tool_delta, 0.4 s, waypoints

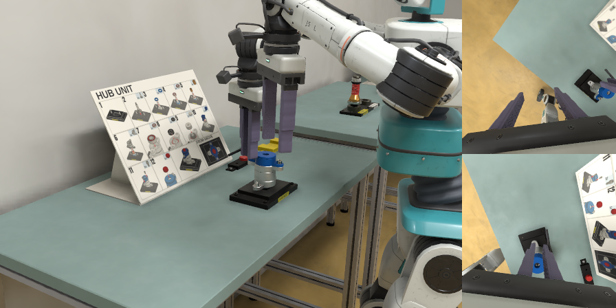R 52 406 1259, 1 100 0, -53 0 85, 19. L 93 293 992, 0 100 0, -27 0 96, 80. Base. Camera 531, 1 31 95, 100 -2 0

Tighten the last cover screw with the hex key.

R509513488500501500500 L500500500500500501500 B500500500
